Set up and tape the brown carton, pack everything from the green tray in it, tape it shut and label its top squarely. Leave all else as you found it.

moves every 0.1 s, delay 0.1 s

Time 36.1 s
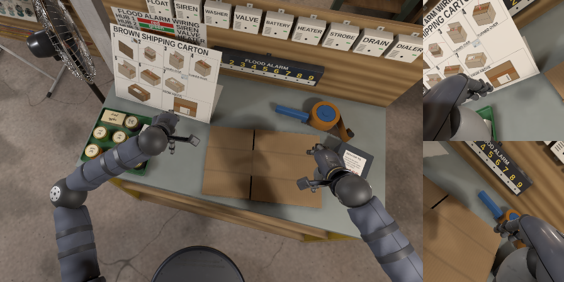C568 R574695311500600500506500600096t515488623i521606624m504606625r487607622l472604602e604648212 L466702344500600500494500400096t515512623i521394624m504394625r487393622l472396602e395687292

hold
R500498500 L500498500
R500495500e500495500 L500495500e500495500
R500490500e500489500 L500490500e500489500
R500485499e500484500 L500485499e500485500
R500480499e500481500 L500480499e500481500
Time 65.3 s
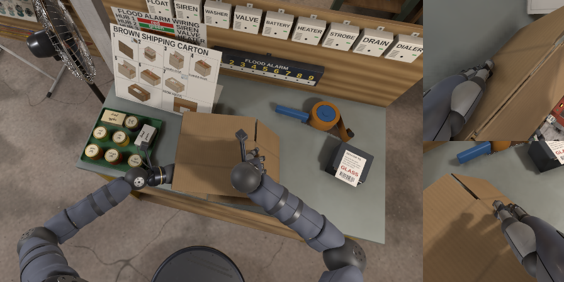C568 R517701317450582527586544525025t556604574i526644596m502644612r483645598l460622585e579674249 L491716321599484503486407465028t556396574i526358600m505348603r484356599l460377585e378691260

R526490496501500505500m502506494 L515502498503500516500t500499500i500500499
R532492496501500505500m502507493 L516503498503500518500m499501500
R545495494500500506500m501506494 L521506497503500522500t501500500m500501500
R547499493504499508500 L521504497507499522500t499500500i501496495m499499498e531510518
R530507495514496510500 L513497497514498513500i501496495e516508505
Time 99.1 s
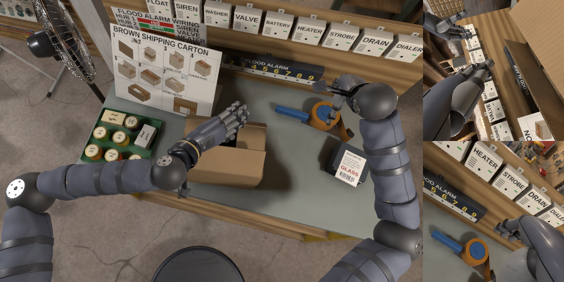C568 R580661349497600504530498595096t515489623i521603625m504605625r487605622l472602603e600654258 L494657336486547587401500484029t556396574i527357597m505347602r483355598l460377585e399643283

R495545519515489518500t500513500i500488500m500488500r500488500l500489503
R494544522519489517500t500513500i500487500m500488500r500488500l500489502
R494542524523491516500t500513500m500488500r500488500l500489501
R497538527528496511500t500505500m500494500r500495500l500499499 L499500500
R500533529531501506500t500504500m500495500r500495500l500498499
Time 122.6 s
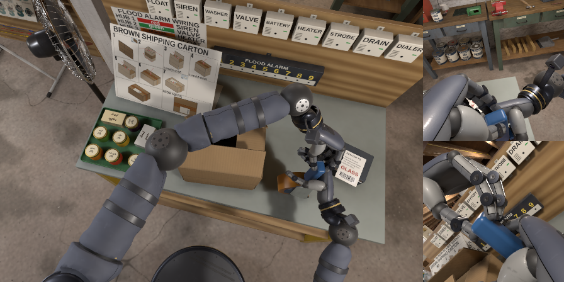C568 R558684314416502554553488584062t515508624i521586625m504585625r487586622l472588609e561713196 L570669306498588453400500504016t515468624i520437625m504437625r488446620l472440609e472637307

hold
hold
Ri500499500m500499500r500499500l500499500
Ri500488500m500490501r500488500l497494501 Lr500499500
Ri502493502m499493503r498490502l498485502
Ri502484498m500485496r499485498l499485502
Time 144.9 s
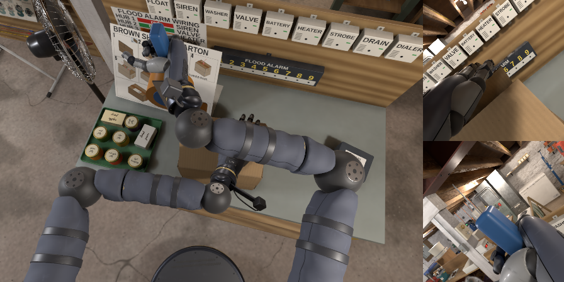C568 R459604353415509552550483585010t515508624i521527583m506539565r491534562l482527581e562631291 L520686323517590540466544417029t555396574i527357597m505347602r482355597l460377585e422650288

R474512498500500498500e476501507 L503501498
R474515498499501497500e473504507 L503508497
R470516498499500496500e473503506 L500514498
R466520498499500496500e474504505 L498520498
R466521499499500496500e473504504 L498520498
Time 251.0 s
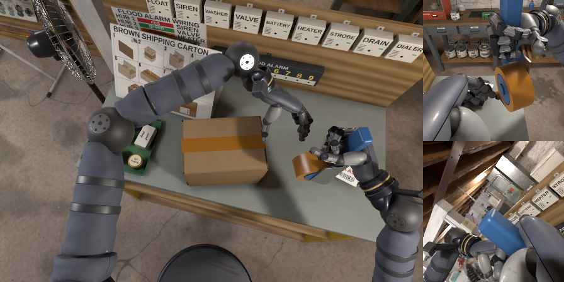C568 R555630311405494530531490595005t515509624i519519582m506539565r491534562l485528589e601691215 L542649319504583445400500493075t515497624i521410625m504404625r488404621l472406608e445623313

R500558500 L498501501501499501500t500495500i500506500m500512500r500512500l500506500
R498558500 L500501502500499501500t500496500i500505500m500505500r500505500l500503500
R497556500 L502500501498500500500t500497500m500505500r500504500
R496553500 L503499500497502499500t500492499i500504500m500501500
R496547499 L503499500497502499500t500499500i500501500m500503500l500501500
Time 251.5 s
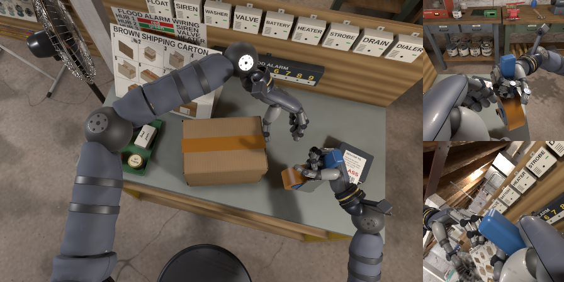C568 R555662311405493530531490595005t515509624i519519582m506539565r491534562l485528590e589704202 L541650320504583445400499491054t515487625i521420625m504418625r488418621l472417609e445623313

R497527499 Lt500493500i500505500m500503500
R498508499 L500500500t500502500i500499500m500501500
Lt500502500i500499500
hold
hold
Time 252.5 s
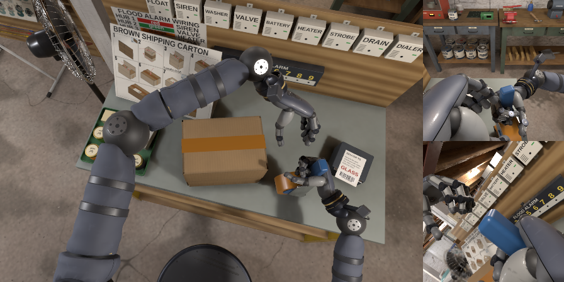C568 R554677311405494532532490594005t515509624i519519582m506539565r491534562l485528590e581709198 L552653317504582442400500493050t515485624i521421625m504420625r488420621l472418609e453626312

R500509500500502499500 L541516487e539506490
R498508500500502499500 L536514488
R499504500 L521508493
L507502498
L500500500
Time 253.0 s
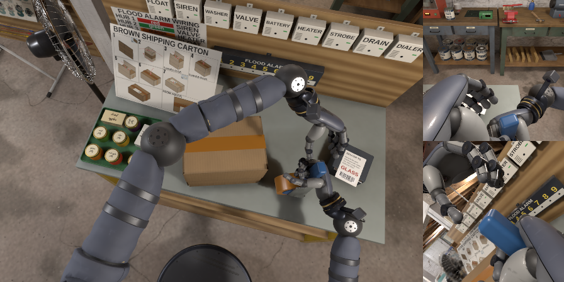C568 R554681312406494535535489593005t515509624i519519582m506539565r491534562l485528590e579710197 L569660312503582443400499493050t515485624i521421625m504420625r488420621l472418609e472629307

hold
hold
hold
L500508493t500495500i500505500m500505500r500505500l500504500
L500517487
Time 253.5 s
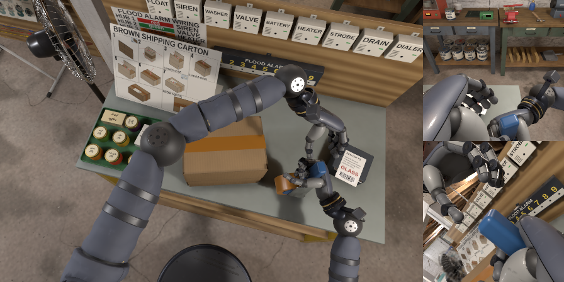C568 R554681312406494534535489593005t515509624i519519582m506539565r491534562l485528590e579710197 L569660312504582443400500493050t515485624i521421625m504420625r488420621l472418609e472629307

L500518487t500495500i500505500m500505500r500505500l500504500
L500514490t500496500i500504500m500505500r500505500l500504500
L500511492t500496500i500504500m500505500r500505500l500505500
L500507494t500496500i500504500m500505500r500504500l500505500
L500503497t500496500i500504500m500505500r500504500l500505500
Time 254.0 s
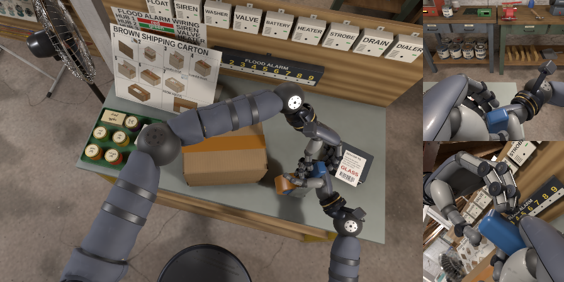C568 R554681312406494534535489593005t515509624i519519582m506539565r491534562l485528590e579710197 L569669306504582443400500493034t515478624i521429625m504429625r488429621l472426609e469633308

Lt500496500i500504500m500505500r500504500l500505500
Lt500496500i500504500m500505500r500504500l500505500
Lt500495500i500504500m500505500r500504500l500505500
Lt500495500i500504500m500500499r500504500l500505500
Lt500495500i500505500m500499499r500504500l500506500
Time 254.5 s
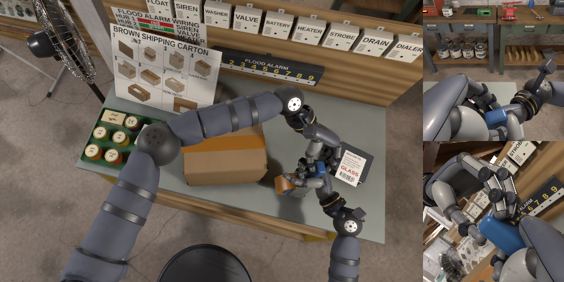C568 R554681312406494534535489593005t515509624i519519582m506539565r491534562l485528590e579710197 L570669306504582443400500493022t515472625i521434625m504435626r488435621l472434609e468634308

Lt500495500i500499500r500504500l500506500
Lt500498500i500499500r500504500l500506500
Lt501487496i500509497m500503499l501500500
Lt502475490i500517495m500507498r500503499
Lt502475490i499517495m500507498r500504499
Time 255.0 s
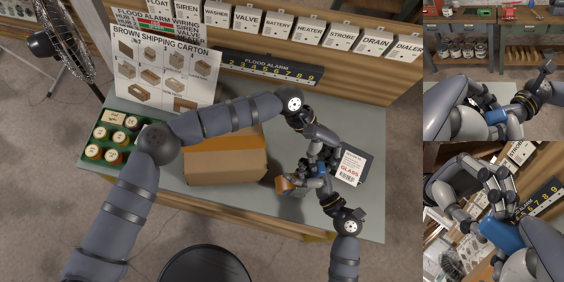C568 R554681312406494535535489593005t515509624i519519582m506539565r491534562l485528590e579710197 L570669306504582443400500493018t515467624i521435625m504434625r488439622l472440609e468634308

Li499517495m500507498r500505498
R499500499500500500500t500501500m500501499r499501499 Lt502476490
Ri500500499m500500499r500501499l501500500
Rt500499500i500501500m500500499r500501500l499500500 Lt503475490
R500500500t500498500i500502501m500501499r500501500l499501500
Rt500496500i500502502m500502500r500502500l498502501
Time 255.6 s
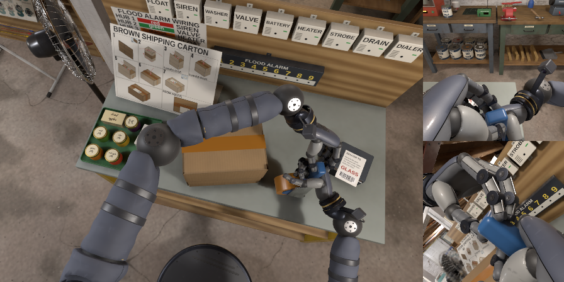C568 R554681312406494534535489593006t515508624i519520582m506539566r491534564l484528590e579710197 L569669306504582443400500493016t515467624i521436626m504435625r487439621l473438609e468634308

Rt500495500i500503503r499502500l499503502
Rt500487501i501536535m499517538r497518539l492529516
Rt498482499i502571542m499546556r496555556l492551519
Rt499485497i501575531m499565549r494573548l491575502
Rt501488496i500548508m499543522r499548520l494548496
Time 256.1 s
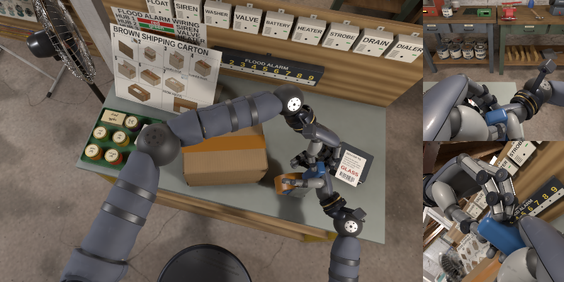C568 R554681312406494534535489593062t514490624i521570625m505565616r487564615l474567610e579710197 L569669306504582443400500493016t515467624i521436626m504435625r487440621l473438609e468634308

Rt502492497m499524503r501523501l500518495 Lt503471487i499518493m501507497
Rt499495497i500505499m500509500r502506500l501503499 Lt504467485i499519492m501508497r501505498
Rt501499499i500504499m500508500r501506499 Lt504465483i499521492
Rt500505502r500504499
Rt501506503m500502500 Lm500508497
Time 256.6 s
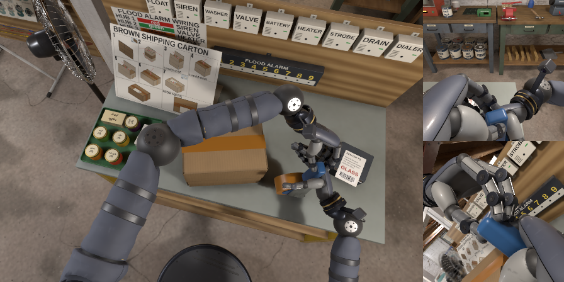C568 R554681312406494534535489593096t515482620i521603625m504605625r488605622l472602603e579710197 L569669306504582443400500493016t515467624i520437625m504436625r488440621l473438609e468634308

Rt501505503
Rt501504502i500501500
Rt500503501
R502500499
R517501493t499501500
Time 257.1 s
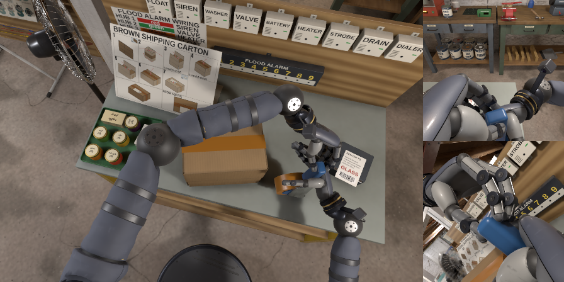C568 R555681312406494534535489593096t516489623i521605625m504606625r487607621l472602603e579710197 L569669306504582443400500493016t515467624i520436625m504436625r488440621l473438609e468634308

R534502487t499500500
R543502484t499499500
R544503484t500499500
R545503484t500499500
R546503483501500499500
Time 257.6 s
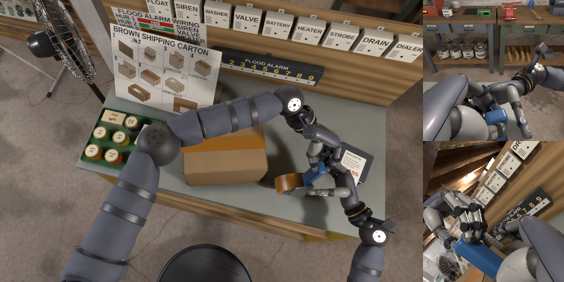C568 R574682304406494535535490593096t515488623i521604625m504606625r487607621l472603603e583708193 L570669306504582443400500493016t515467624i520436625m504436625r488440621l473438609e468634308

R551503481502500499500
R552503480502501499500
R534502487
R511501495
hold
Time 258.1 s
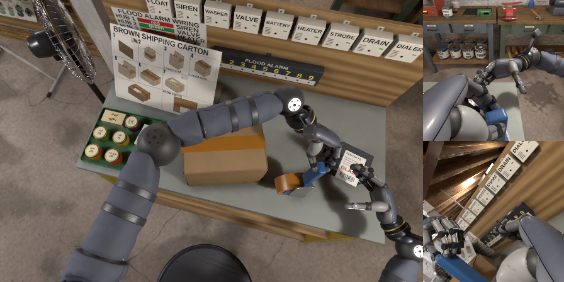C568 R597684296407495536536487592096t515488623i521604625m504606625r487607621l472603603e590704191 L570669306504582443400500493016t515467624i520436625m504436625r488440621l473438609e468634308

hold
hold
hold
hold
R500501500
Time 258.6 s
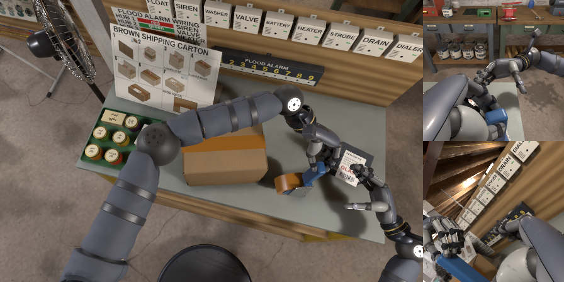C568 R596684296407495535536487592096t515488623i521604625m504606625r487607621l472603603e590704191 L570669306504582443400500493016t515467624i520436625m504436625r488440621l473438609e468634308

hold
hold
hold
Lt503466484r501506498
L500498499501503500500
L500496499503508499500
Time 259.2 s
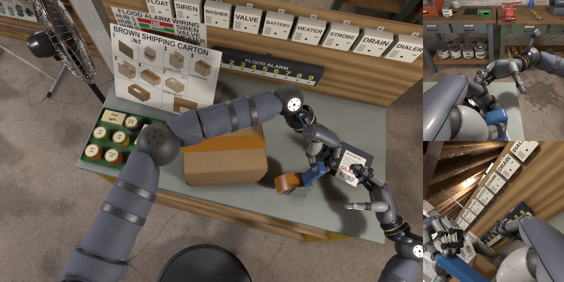C568 R596684296407495535536487592096t515488623i521604625m504606625r487607621l472603603e590704191 L570669306504582443400500493016t515467624i520436625m504436625r488440621l473438609e468634308

L501495499507512496500e511496496
L500496497513513493500e502491499
L499499496517512492500e496494502
L498503496519511492500e492497503
L498508497520511492500e489495503
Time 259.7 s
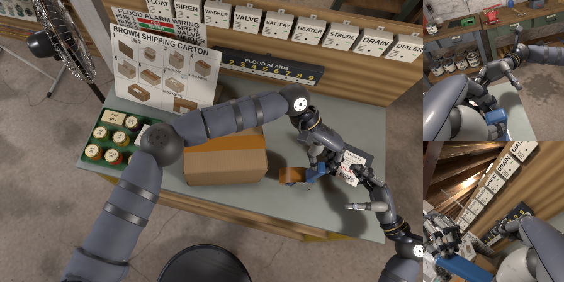C568 R596684296407495536536487592096t515488623i521604625m504606625r487607621l472603603e590704191 L570669305501591458401508514016t515467624i520436625m504436625r488440622l473438609e470632307

L498514496521510492500
R500499500 L499521496523509492500
L498529496524508492500
L497535496524507493500
L498541496525506493500e493499502
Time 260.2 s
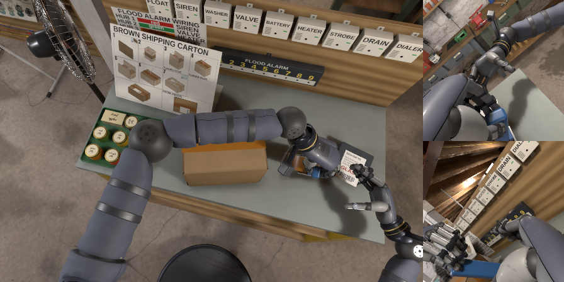C568 R596684296407495535536487592096t515488623i521604625m504606625r487607621l472603603e590704191 L569679305512599497408513536016t516467624i519436625m504436624r488441621l473438609e463632310

L499542497523505493500e496498501
L499537497518504494500e502493499
L499532497515502496500e508488497
L498532497514502496500t500465483m500506498r500503499e505506499
Re499498501 L498532497514502496500e499529501
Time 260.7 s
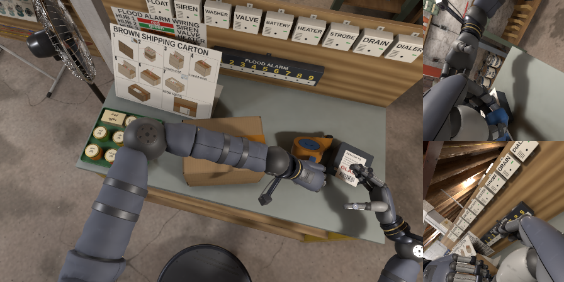C568 R596684296407495536536487592096t515488623i521604625m504606625r487607621l472603603e590705191 L569700304526591532412508548016t517468624i519436625m504437624r488442621l473438609e462630310

L498535499514501495500
L499534500515501495500
L499535499515501495500
L500536498515500495500
L500538498515500494500
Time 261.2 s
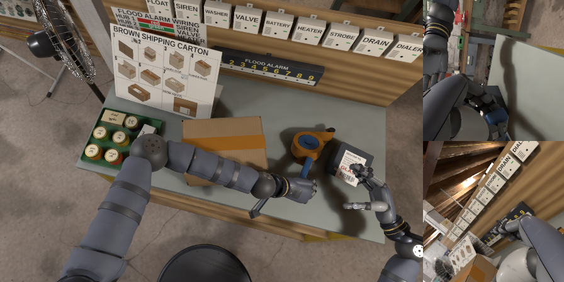C568 R596684296407495536536487592096t515488623i521604625m504606625r487607621l472603603e590704191 L569718304535577553414503552016t517467624i519436625m503437624r488442621l473438609e459654309

L500538499514500493500
L499537500514500494500
L498525499510500496500t499465483
L499510499
hold
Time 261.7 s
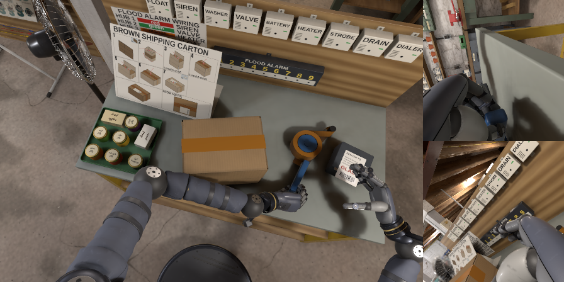C568 R596684296407495536536487592096t515488623i521604625m504606625r487607621l472603603e590704191 L569736304542558570415500552016t514467624i519436625m503436625r488440621l473438609e454682297

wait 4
L500500501
hold
hold
Lt501471488i501519493m501507498
Lt500487496i501508498m500503499r500502499
L500499501t500501500i499500500m500499500r500499500
Lt500502500i499498500m500498500r500498500l500498500
Lt499503500i499497500m500497500r500496500l500496500
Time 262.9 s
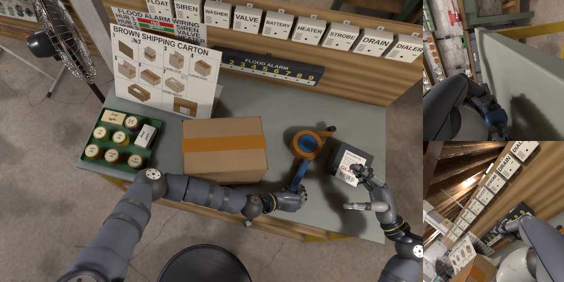C568 R596684296407495535536487592096t515488623i521604625m504606625r487607621l472603603e590704191 L569737304543557570415500552018t514468624i520436626m503435625r488439621l473438609e454682297

Lt499503500i500496500m500496500r500495500l500495500
Lt500512499i500490499m500490500r500489500l500487500
Lt501516500i501487500m500486501r500485500l500484500
Lt501513500i501491500m500491500
Lr500493500l500493499
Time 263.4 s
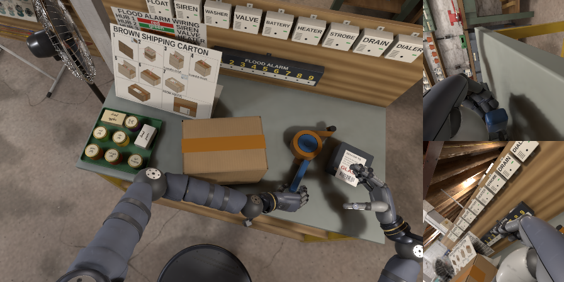C568 R596684296407495535536487592096t515488623i521604625m504606625r487607621l472603603e590704191 L569737304543557570415500552040t514479624i520425625m503424625r488428621l473425610e454682297

Lt500502500
Lr500499500l500499500
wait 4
L500498500
L500488500
L500475500e501481512
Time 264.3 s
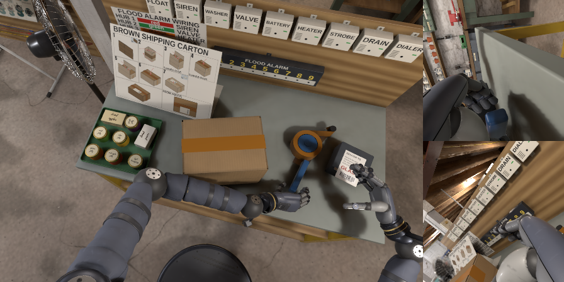C568 R596684296407495536536487592096t515488623i521604625m504606625r487607621l472603603e590704191 L569736304543558570415500552050t515486624i520421626m503421625r487420621l473418609e454682297

L500467499
L499466500
L499467500
L500467500
L500477500
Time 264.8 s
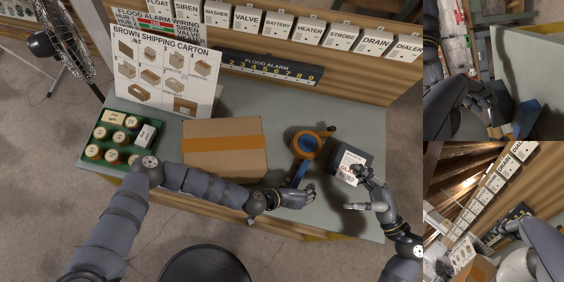C568 R596684296407495535536487592096t515488623i521604625m504606625r487607621l472603603e590704191 L569720304543557570415500552050t515486624i520421626m503421625r487420621l473418609e454671304

hold
hold
hold
hold
Lt510494501i501492500m500498501
Lt537477496i502474496m500483503r499491501l499498500
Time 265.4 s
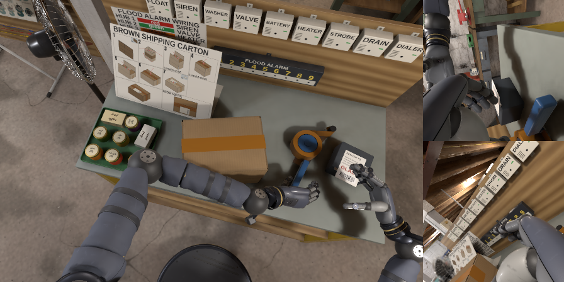C568 R596684296407495535536487592096t515488623i521604625m504606625r487607621l472603603e590704191 L569714304543558570415500552050t515486624i520421626m503421625r487420621l473418609e454667306

Lt552454482i504456487m500455497r498473500l496489497
Lt543437464i505449476m501438482r497456491l492477491
Lt508432455i504462476m501452481r496451480l490469483
Lt487451465m501476485r497468483l492473482
Lt488477482m500490491r499485489l496485488
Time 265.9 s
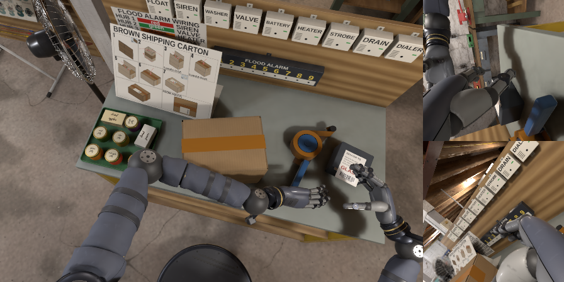C568 R596684296407495535536487592096t515488623i521604625m504606625r487607621l472603603e590704191 L569714304543558570415500552037t571411584i526361602m504356611r484369610l463390597e454667306

Lt491493496i501497497m500493492r499491492l498492493
Lt496498499m500494494r500493493l499496495
Rt511507502i501506498m500502500 Li500499499
Rt543533499i502517492m500513498r500506499l499503498 Ll500498497
Rt559563483i505532480m500528492r498517493l496506496 Ll499498497
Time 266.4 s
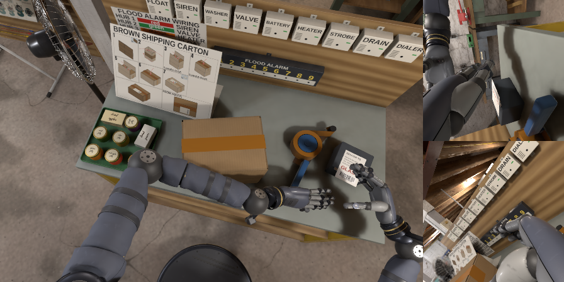C568 R596684296407495536536487592096t521491624i521607624m504607625r487607621l472603603e590704191 L569714304543558570415500552030t556396574i527356597m504347602r483355598l461379588e454667306

Rt546585463i505530478m500537483r496530483l492513491 Ll499498497
Rt501586453m500528484l489519483
Rt483556466m500515489r497519485l491517483
Rt480526485i501505494m500508493r498511490l495509490
Rt489508496i501506492m500506494
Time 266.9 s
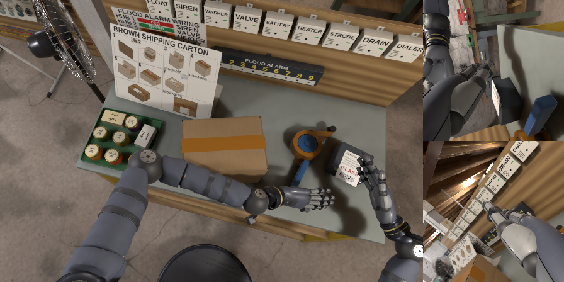C568 R596684296407495535536487592029t564598577i526637604m504648607r483640602l462620589e590704191 L569714304543557570415500552030t556396574i527356597m504347602r483355598l460379588e454667306

Rt494503500l499502497 L500498500
R496498504497502499500t496502500 L493485505492494497500
R491496509493504498500 L484469511481488493500
R488494511491505497500t499501499 L477459515474484490500e470490508
R488493512491506496500 L475455516472482489500
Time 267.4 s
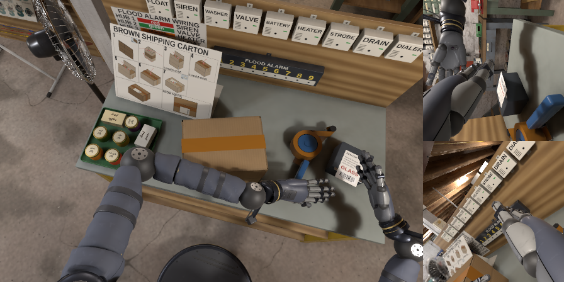C568 R594683299408499539539493592029t556603576i527640601m504653602r482645597l461621588e591703189 L564706307539567563410515540030t556396574i527356597m504347602r483355597l460379588e449666307

R489492510492507496500 L475453516471481489500
R491491508494507497500e514487490 L475451516470481489500
R492489506495507497500e515486490 L474449514470480488500
R492488504495507497500e514487491 L474448513469478487500
R492488503496507497500 L474449512468478486500
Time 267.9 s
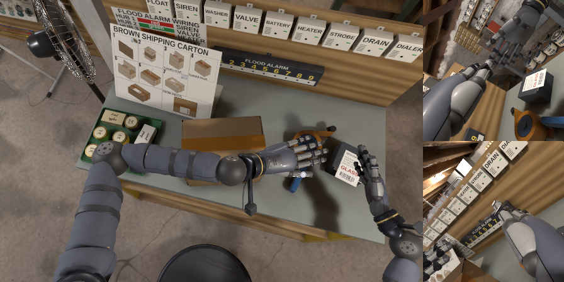C568 R589679304414511550550501586028t555604575i527641601m504653602r482645597l461621588e598698185 L550680314539586532411544488030t556396574i527356597m504347602r483355597l460379588e432661309

R493487502497507497500 L475448511469478485500e482496499
R494487501498506498500 L476449509469477484500e486496499
R494487500498506499500 L477451507469477483500e490498499
R494487499498506500500e508491496 L477454505470477482500e493500499
R493486498498505501500 L477456504471477481500e495500499
